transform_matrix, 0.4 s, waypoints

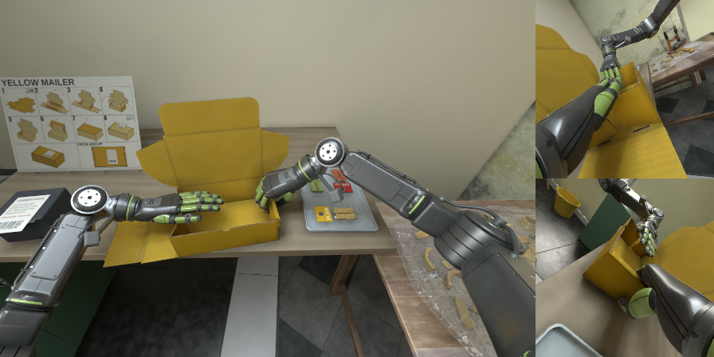R 521 -39 884, 14 18 -97, -14 98 16, 3, tips 16 42 121, 22 59 124, 5 60 124, -12 62 120, -27 64 109. L 466 168 874, -4 -51 -86, -22 84 -49, 27, tips 50 -106 74, 27 -143 97, 4 -153 102, -17 -145 97, -41 -124 84. Base. Head -3 41. Camera 106 -4 1355, 75 -4 -66, -5 -100 0
right matrix: -0.981 -0.142 0.135 0.521 -0.116 0.977 0.179 -0.039 -0.158 0.160 -0.975 0.884; gripper: 0.003; thumb: 0.016 0.042 0.121; index: 0.022 0.059 0.124; middle: 0.005 0.060 0.124; ring: -0.012 0.062 0.120; little: -0.027 0.064 0.109
left matrix: -0.975 -0.218 -0.036 0.466 -0.170 0.844 -0.508 0.168 0.141 -0.489 -0.861 0.874; gripper: 0.027; thumb: 0.050 -0.106 0.074; index: 0.027 -0.143 0.097; middle: 0.004 -0.153 0.102; ring: -0.017 -0.145 0.097; little: -0.041 -0.124 0.084
base: 0.000 0.000 0.000
head: -0.055 0.715

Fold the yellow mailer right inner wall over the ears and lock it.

right matrix: -0.970 -0.152 0.191 0.523 -0.124 0.980 0.154 -0.038 -0.211 0.126 -0.969 0.882; gripper: 0.000; thumb: 0.019 0.070 0.106; index: 0.020 0.039 0.115; middle: 0.005 0.052 0.120; ring: -0.012 0.057 0.119; little: -0.026 0.062 0.109
left matrix: -0.974 -0.224 -0.042 0.467 -0.172 0.843 -0.510 0.168 0.150 -0.489 -0.859 0.872; thumb: 0.052 -0.105 0.074; index: 0.027 -0.145 0.096; ring: -0.017 -0.145 0.098; little: -0.040 -0.123 0.085
base: 0.000 -0.001 -0.001
head: -0.053 0.712
